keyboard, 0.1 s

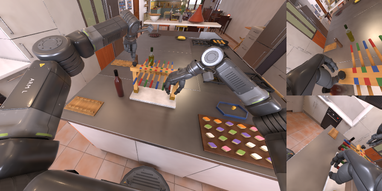R 154 347 371, 0 100 0, -96 0 27, 19, tips 15 30 125, 24 64 125, 6 64 125, -10 40 66, -22 39 60. L -63 268 626, 0 100 0, 18 0 -98, 16, tips 15 -32 124, 24 -62 125, 6 -63 125, -10 -40 66, -22 -39 60. Base. Head 11 45. Camera 602, 0 71 70, 100 0 0

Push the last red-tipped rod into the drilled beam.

R> a7 w1
